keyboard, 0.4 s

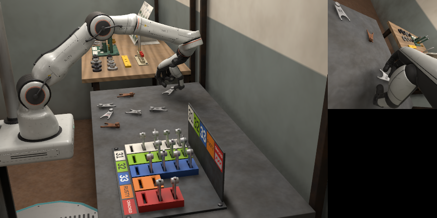R 19 622 1760, 9 99 13, -78 -1 63, 29, tips 23 32 156, 23 101 157, 9 62 105, -14 57 93, -30 55 84. Base. Camera 665, -1 38 92, 100 2 0

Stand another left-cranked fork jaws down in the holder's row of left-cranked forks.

> d2 f11 w74 i1 q2 j1
